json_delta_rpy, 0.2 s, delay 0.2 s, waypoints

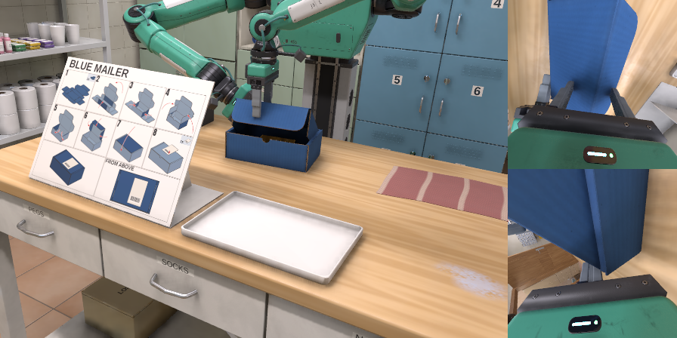R 424 -56 60, -4 82 -57, 2 -57 -82, 0. L 543 -21 143, -2 0 -100, 100 3 -2, 71. Base. Camera 1656 404 468, -86 -34 -39, -38 92 4

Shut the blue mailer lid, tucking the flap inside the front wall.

{"right": {"position": {"x": 0.8, "y": -0.1, "z": 0.2}}, "left": {"position": {"x": -5.7, "y": -1.3, "z": -8.6}, "rotation": {"roll": 0.0, "pitch": 4.1, "yaw": 0.0}, "grip": 0.59}}
